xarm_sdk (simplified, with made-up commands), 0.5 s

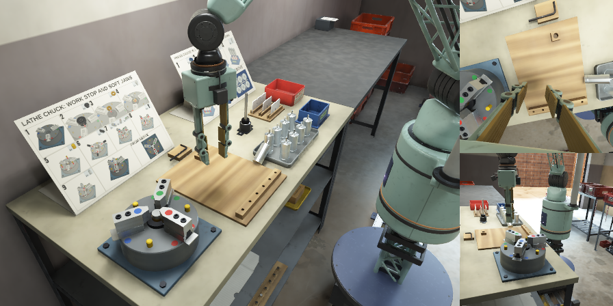R 565 514 147, -7 4 -100, -37 -93 -1, 50. Base. Camera 94 1133 701, 45 -67 -58, -83 -56 1
arm.set_servo_cartesian([565.5, 513.7, 146.6, -179.2, 4.4, -21.3])
arm.set_gripper_position(240)
base.move(0.0, 0.0, 0.0)

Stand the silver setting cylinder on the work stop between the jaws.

arm.set_servo_cartesian([546.0, 432.6, 136.2, -179.8, 6.8, 23.3])
base.move(0.1, -0.1, 0.0)
